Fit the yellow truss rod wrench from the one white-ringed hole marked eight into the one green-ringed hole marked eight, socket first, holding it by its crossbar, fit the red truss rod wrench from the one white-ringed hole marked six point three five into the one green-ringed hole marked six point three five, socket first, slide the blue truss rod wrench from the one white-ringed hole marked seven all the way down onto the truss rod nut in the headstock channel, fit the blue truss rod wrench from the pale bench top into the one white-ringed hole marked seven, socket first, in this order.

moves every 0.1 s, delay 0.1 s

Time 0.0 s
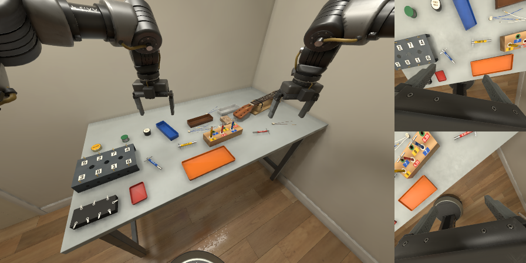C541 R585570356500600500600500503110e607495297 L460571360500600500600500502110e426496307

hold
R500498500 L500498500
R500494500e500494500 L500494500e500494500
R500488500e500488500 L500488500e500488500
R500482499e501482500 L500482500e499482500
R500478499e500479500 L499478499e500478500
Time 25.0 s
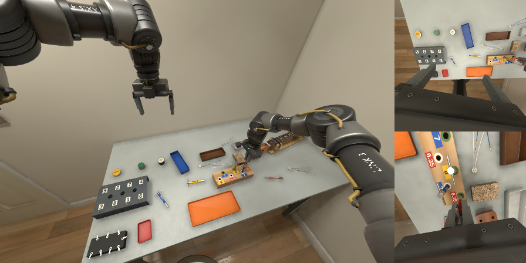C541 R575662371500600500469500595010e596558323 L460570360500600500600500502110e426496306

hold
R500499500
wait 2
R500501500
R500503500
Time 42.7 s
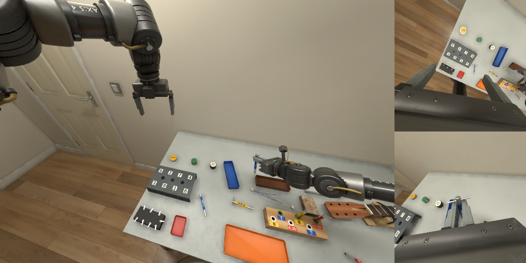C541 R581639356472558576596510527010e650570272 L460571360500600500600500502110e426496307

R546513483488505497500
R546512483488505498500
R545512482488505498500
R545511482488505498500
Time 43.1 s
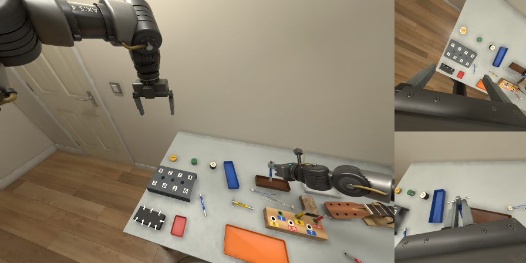C541 R599644349479571567598511519010e654564263 L460571361500600500600500502110e426496307

R545511483488505497500
R545512483488506497500
R546512482488506497500
R546511482488505498500
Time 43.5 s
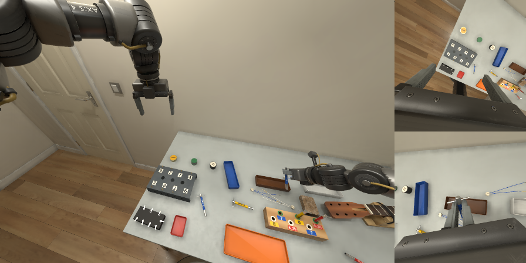C541 R618649342487582556599509509010e657561256 L460571360500600500600500502110e426496307

R545511482488505498500
R545511482488505497500
R545511482488505497500
R545511482489505497500
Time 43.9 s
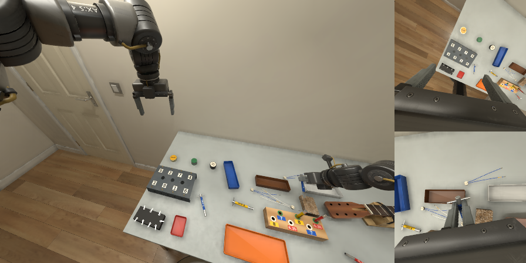C541 R636653335493590543600507501010e657559254 L460571361500600500600500502110e426496307

R546511481488506498500
R546511481488506498500
R544510482488505497500e499497509
R540510483489505497500e497499510
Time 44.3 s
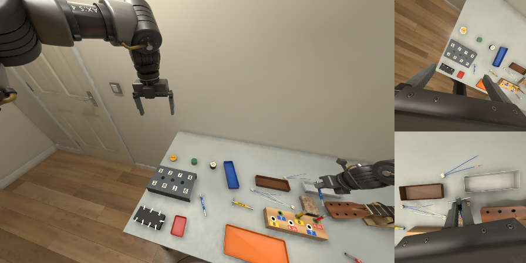C541 R654658327498596528600504493010e657559255 L460570361500600500600500502110e426496307

R535507487491504498500
R525506489493503498500
R516503493496502499500
R508501496498501499500
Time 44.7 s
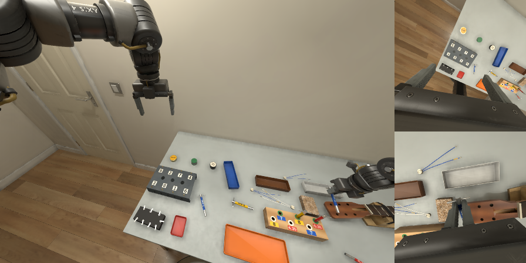C541 R666661323501598518599501488010e656560258 L460571360500600500600500502110e426496307

hold
hold
hold
hold
R499500499499498500500
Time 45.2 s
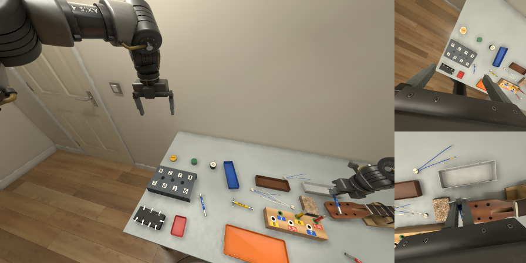C541 R666661322502598518599500488010e656560258 L460571360500600500600500502110e426496307

R499500498498496500500
R498500498497492500500
R498501497497488499500
R498501496496484499500
